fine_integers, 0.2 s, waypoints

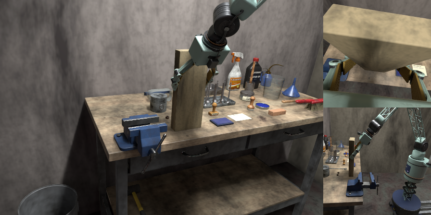R 935 258 212, 56 -1 -83, -1 -100 1, 139. Camera 45 811 511, 84 -40 -37, -41 -91 5
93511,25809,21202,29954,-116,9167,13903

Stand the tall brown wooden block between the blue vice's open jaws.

93358,26125,25902,29925,-96,9316,12969
